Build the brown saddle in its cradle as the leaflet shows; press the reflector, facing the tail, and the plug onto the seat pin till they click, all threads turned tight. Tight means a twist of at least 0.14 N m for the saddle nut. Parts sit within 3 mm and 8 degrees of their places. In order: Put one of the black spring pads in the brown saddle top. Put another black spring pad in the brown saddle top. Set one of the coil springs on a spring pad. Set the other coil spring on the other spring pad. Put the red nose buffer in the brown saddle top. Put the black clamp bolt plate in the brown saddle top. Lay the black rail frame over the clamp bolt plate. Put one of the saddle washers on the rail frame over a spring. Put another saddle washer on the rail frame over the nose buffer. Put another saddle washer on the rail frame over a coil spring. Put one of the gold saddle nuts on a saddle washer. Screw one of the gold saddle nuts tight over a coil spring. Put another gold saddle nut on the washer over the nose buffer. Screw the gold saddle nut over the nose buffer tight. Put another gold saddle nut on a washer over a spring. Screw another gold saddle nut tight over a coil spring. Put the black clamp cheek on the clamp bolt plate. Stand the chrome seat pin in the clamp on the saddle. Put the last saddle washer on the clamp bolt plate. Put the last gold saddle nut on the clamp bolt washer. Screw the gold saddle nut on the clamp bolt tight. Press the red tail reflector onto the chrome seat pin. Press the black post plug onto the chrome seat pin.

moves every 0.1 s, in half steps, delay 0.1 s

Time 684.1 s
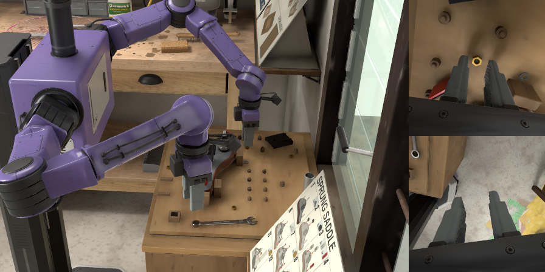C532 R495694486500600500536500407034e423653446 L535743621500600500511500401025e482652676

L500522500
L500516500
hold
hold
hold
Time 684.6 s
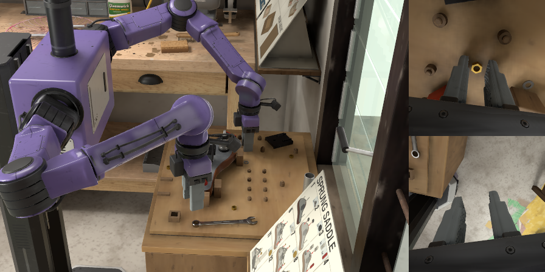C532 R495694486500600500536500407034e423653446 L535746621500600500511500401025e483654675

L499500501500500500484
hold
hold
L500500500
hold
L500500500500500500496
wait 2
L499476499
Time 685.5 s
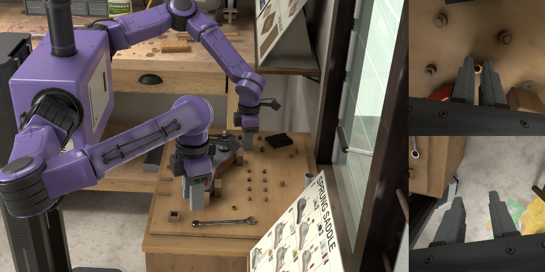C532 R495694486500600500536500407034e423653446 L535747621500600500511500401013e483654675

L494450494
L483418483
L468400470500502500500
L454388458
L445384451
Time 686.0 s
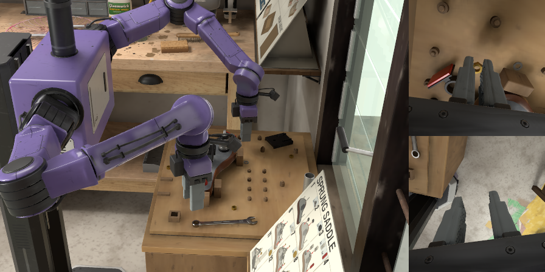C532 R495694486500600500536500407034e423653446 L533735619500600500511500401013e481649676

L435390443501504501500
L429400438
L431422439
L439442445
L458466462500502500500
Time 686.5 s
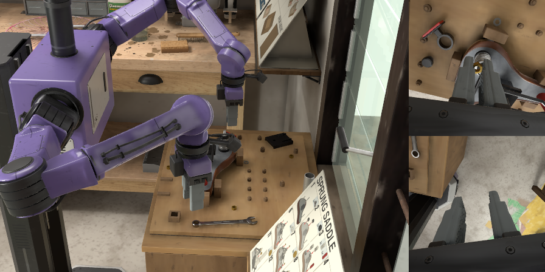C532 R495694486500600500536500407034e423653446 L520715607500600500509500400013e477639676

hold
hold
L496498498
hold
hold
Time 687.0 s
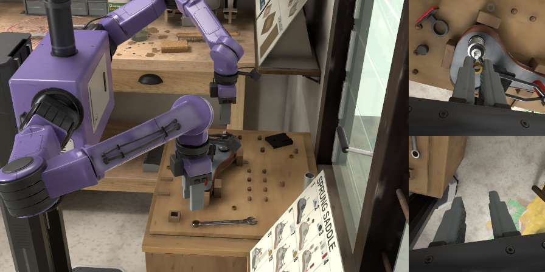C532 R495694486500600500536500407034e423653446 L516712604500600500508500400013e476636675

L500514500499500501500
L501530501
L500538503
L500536503
L499532501
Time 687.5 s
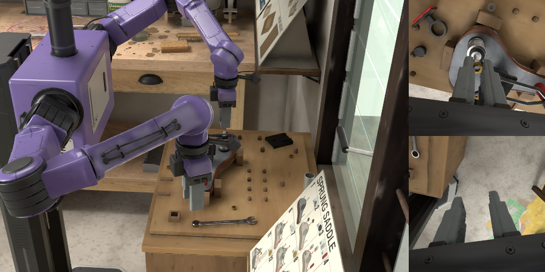C532 R495694486500600500536500407034e423653446 L516716604500600500508500400013e477638675

L500526500
L500522500
L500518500
L500516500
L500512500
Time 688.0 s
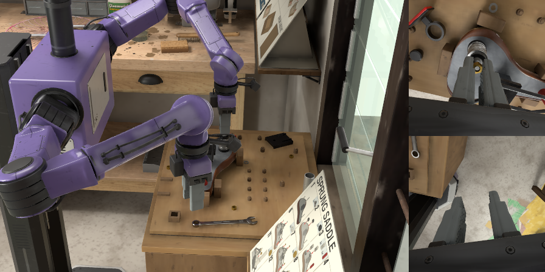C532 R495694486500600500536500407034e423653446 L516721604500600499508499400013e478640675

hold
hold
hold
L500500500500524500500
L500502500500552500500
L500502500500592500500
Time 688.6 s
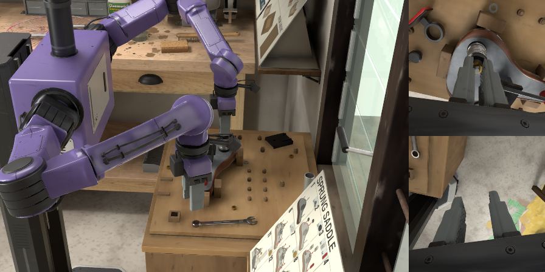C532 R495694486500600500536500407034e423653446 L516722604500600500506500400013e479641674

L500502500500624500500
L500502500500644500500
L500502500500654500500
L500502500500658500500
L499502499500660500500
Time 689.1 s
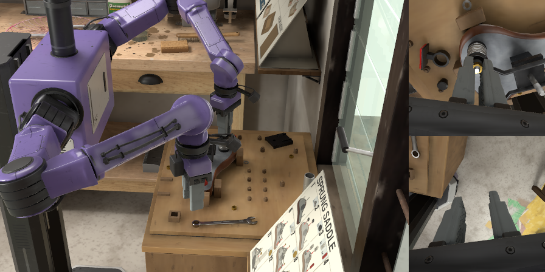C532 R495694486500600500536500407034e423653446 L516722604500600500434500424013e479640674

L500502497500660500500
L500502497500662500500
L499502499500662500500
L499502499500662500500
L497502497500660500500
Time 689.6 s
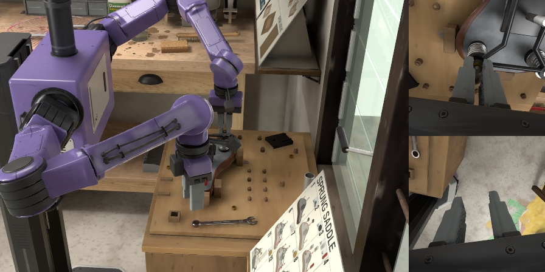C532 R495694486500600500536500407034e423653446 L516722604500600501402500522013e479638673

L497502497499660501500
L497502497499660501500
L499502499500656500500
L497502500500636500500
L497502500500610500500
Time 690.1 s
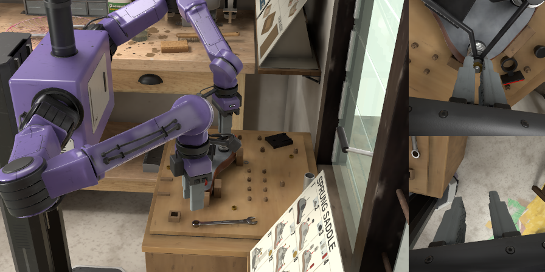C532 R495694486500600500536500407034e423653446 L516722604501600500473500596013e478638673

L497502500500570500500
L497502500500538500500
hold
hold
hold
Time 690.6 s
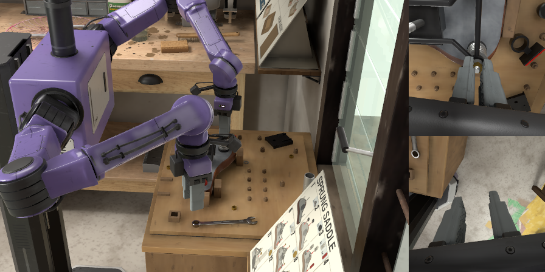C532 R495694486500600500536500407034e423653446 L516722604501600500522500598013e478637673

hold
L497502500500500503510
L497502500500500503508
hold
L500498500500498500500
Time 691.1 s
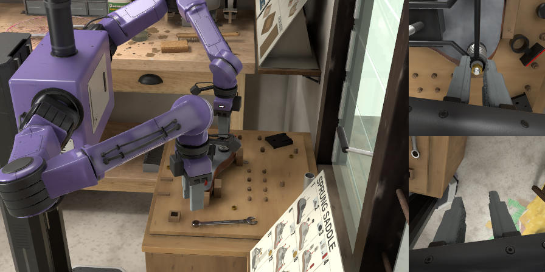C532 R495694486500600500536500407034e423653446 L516722604500600500523500597021e478638673

L500498500500494500500
L500498500500474500500
L500500500500448500500
L501500499500410500500
L503500500500376500500
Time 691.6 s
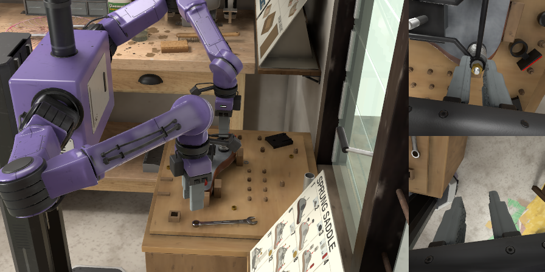C532 R495694486500600500536500407034e423653446 L516722604500600500513500599021e478638673

L500500500500354500500
L500500500500344500500
L500500500500340500500
L501500501500338500500
L501500501500338500500
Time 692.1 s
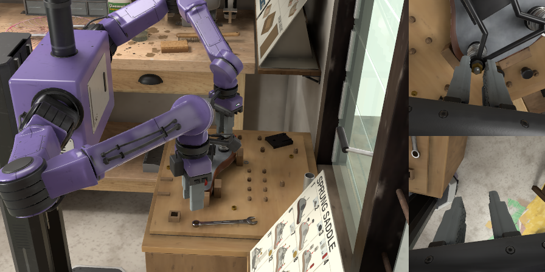C532 R495694486500600500536500407034e423653446 L516722604500600500422500562021e478638673

L500500503500338500500
L499500501500338500500
L499500501500338500500
L500498500500338500500
L500498500500338500500
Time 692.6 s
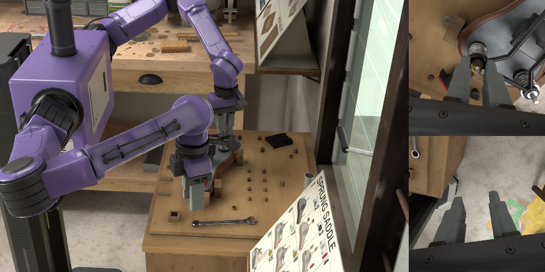C532 R495694486500600500536500407034e423653446 L516722604500600500409500459021e479639674

L500498500500336500500
L500500500501336501500
L499500501501338501500
L500500500500338500500
L499500499500338500500
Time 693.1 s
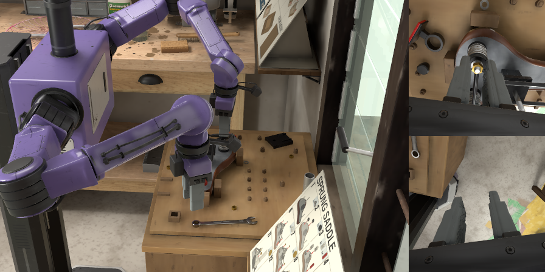C532 R495694486500600500536500407034e423653446 L516722604499600500494500400021e479641674

L499500499500338500500
L499500499500338500500
L500500500500338500500
L500500500500338500500
L500500500500342500500
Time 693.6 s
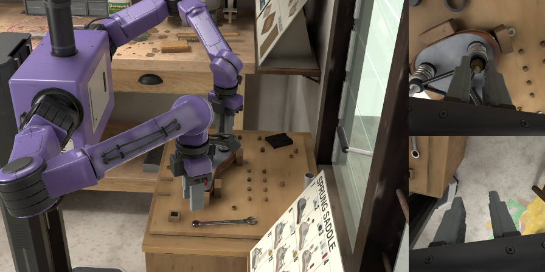C532 R495694486500600500536500407034e423653446 L516722604500600499586500449021e479642675

L500500500501362501500e500500500
L500500500501388501500
L500500500500428500500
L500498500500462500480
hold
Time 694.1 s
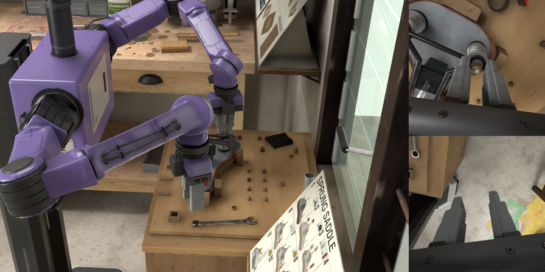C532 R495694486500600500536500407034e423654446 L516722604500600500597500525021e479643675

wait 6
L499498501
hold
hold
L499498501500524500500
L499498501500552500500
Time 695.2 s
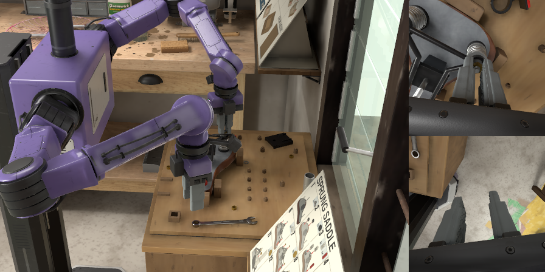C532 R495694486500600500536500407034e423654446 L516722604500600500596500529012e479643675

L499498501500592500500
L500498500500624500500
L500498500500646500500
L500498500500656500500
L500498500500660500500
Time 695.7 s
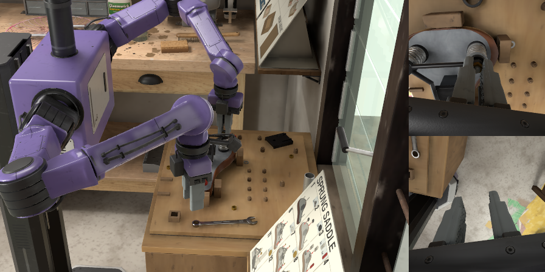C532 R495694486500600500536500407034e423654446 L516722604500600500596500470012e479642675

L500498500500662500500
L500498500500662500500
L500498500499662499500
L500498500499662499500
L500498500500662500500
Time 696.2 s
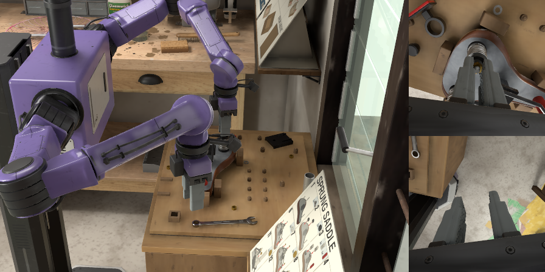C532 R495694486500600500536500407034e423654446 L516722604500600500508500400012e479641674

L500498500500662500500
L500498500500662500500
L500498500500662500500
L500498500500662500500
L500498500500662500500
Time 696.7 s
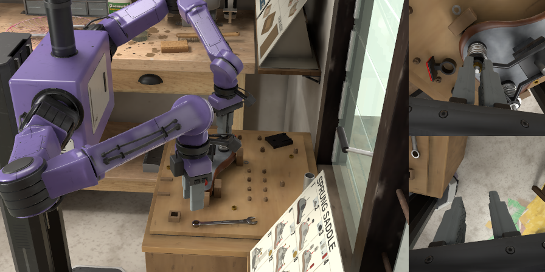C532 R495694486500600500536500407034e423654446 L516722604500600501415500447012e479639673

L500498500500662500500
L499498499500662500500
L499498499500662500500
L499498499500662500500
L500498500500662500500
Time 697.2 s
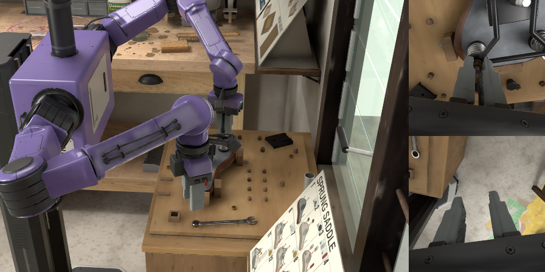C532 R495694486500600500536500407034e423654446 L516722604501600501413500550012e478638673

L500498500501662501500
L499498501501660501500
L499498501500638500500
L499498501500612500500
L499498501500572500500
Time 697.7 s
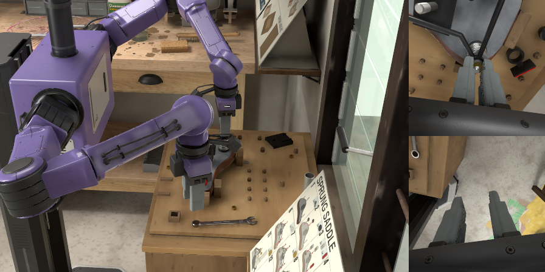C532 R495694486500600500536500407034e423654446 L516722604501600500499500600012e478638673

hold
hold
hold
hold
hold
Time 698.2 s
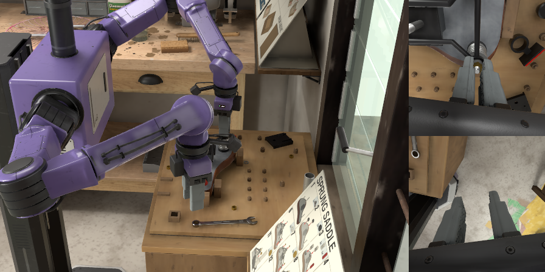C532 R495694486500600500536500407034e423654446 L516722604501600500522500597012e478638673

L499498499500500500510
L499498499500500500508
hold
hold
L500500500500496500500
L500500500500476500500
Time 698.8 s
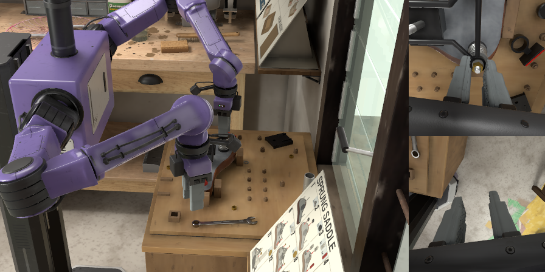C532 R495694486500600500536500407034e423654446 L516722604501600500522500597020e478638673

L500500500500448500500
L500500500500408500500
L500500500500376500500
L500500500500354500500
L499500501500344500500
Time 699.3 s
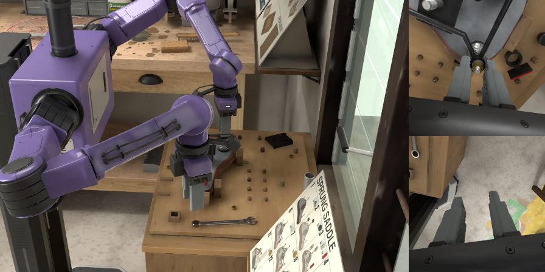C532 R495694486500600500536500407034e423654446 L516722604501600500473500596020e478638673

L499500501500340500500
L500500503500338500500
L501500501500338500500
L501498501500338500500
L500500500500338500500
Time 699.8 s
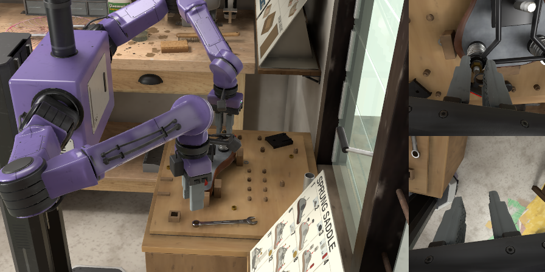C532 R495694486500600500536500407034e423654446 L516722604500600501403500523020e478639673

L500500500500338500500
L499500499500338500500
L499500499500338500500
L500500500500338500500
L499500501500336500500
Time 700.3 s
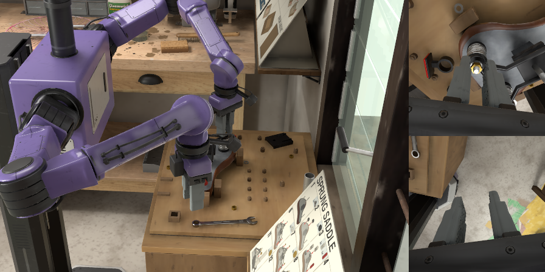C532 R495694486500600500536500407034e423654446 L516722604499600500435500424020e479640674

L500500500500336500500
L500500500500338500500
L500500500500338500500
L500500500500338500500
L500500500500338500500
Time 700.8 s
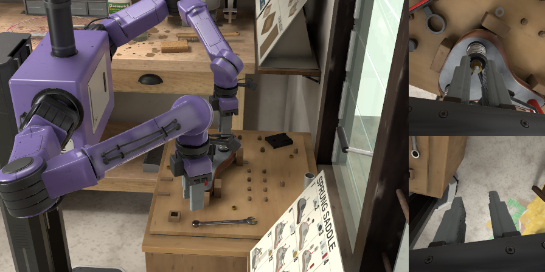C532 R495694486500600500536500407034e423654446 L516722604500600499537500407020e479641675

L500500500500338500500e500500500
L500498500501338501500
L500498500501342501500
L500498500500362500500
L500500500500388500500
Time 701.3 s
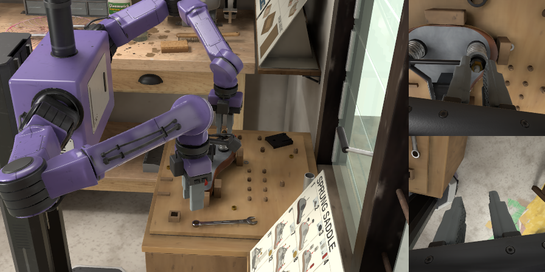C532 R495694486500600500536500407034e423653446 L516722604500600500599500489020e479642675

L500500500500428500500
L499500501500462500480
hold
hold
hold
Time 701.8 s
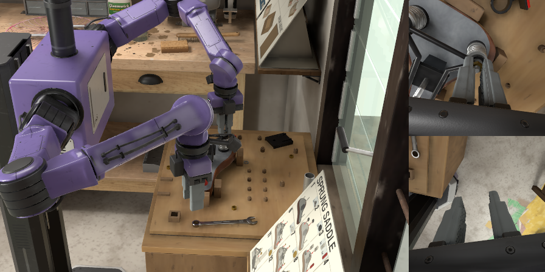C532 R495694486500600500536500407034e423654446 L516722604500600500596500529012e479643675

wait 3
L500500500500522500500
L500500500500548500500
L500500500500586500500
L500500500500614500500
L500500500500634500500
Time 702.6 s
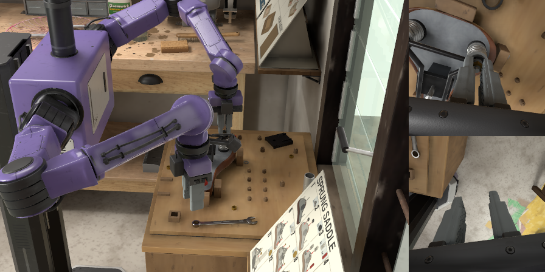C532 R495694486500600500536500407034e423654446 L516722604500600499600500502012e479642675

L500500500500644500500
L500500500500648500500
L500500500500650500500
L500500500499650499500
L500500500499650499500
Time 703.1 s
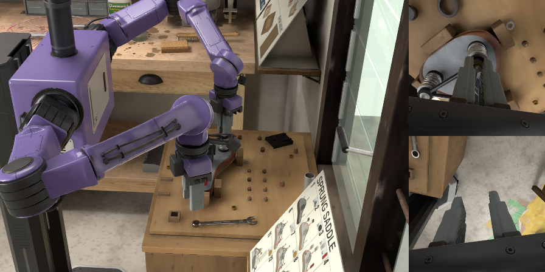C532 R495694486500600500536500407034e423654446 L516722604499600500559500419012e479641674

L500500500499650499500
L500500500500650500500
L501500499500650500500
L501500499500650500500
L501500499500650500500
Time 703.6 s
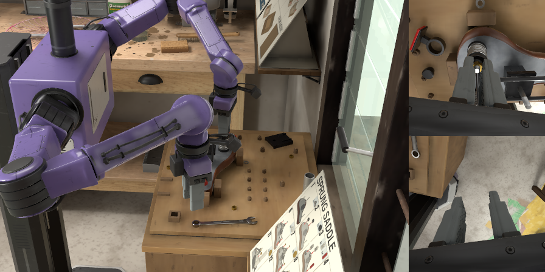C532 R495694486500600500536500407034e423653446 L516722604500600500463500407012e479640674

L500500500500650500500
L500500500500650500500
L499500499499650501500
L499500499499650501500
L499500499499650501500
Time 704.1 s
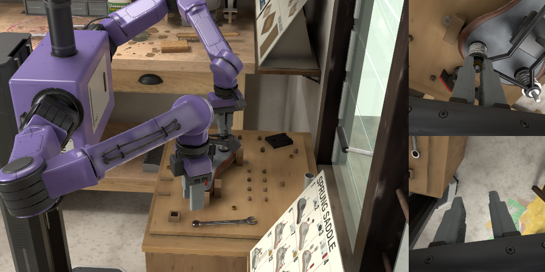C532 R495694486500600500536500407034e423653446 L516722604500600501402500482012e478639673

L499500499500650500500
L499500499500650500500
L499500499500650500500
L499500499500650500500
L497500500500650500500
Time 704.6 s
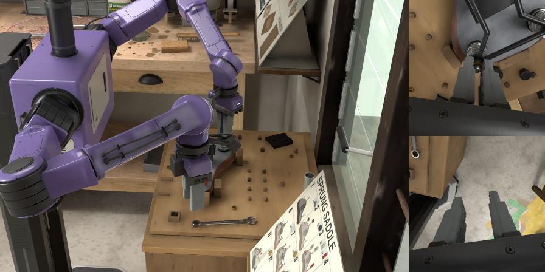C532 R495694486500600500536500407034e423654446 L516722604501600500433500574012e478638673

L497500500500646500500
L499500501500628500500
L499500501501602501500
L499500501501566501500
hold
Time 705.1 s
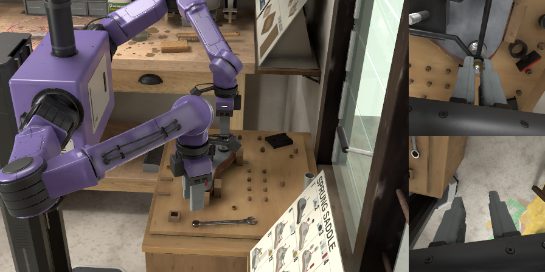C532 R495694486500600500536500407034e423654446 L516722604501600500513500599012e478638673

hold
hold
hold
hold
L499500501500498500510
L499500501500498500508
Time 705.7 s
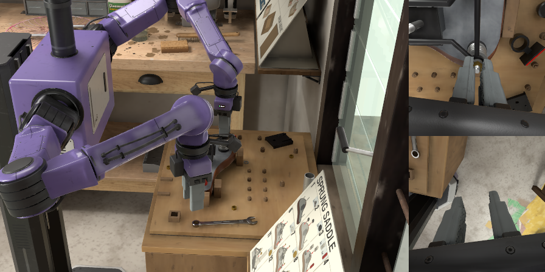C532 R495694486500600500536500407034e423654446 L516722604500600500523500597012e478638673

hold
L500500500500500500500
L500500500500496500500
L500500500500476500500
L500500500500448500500
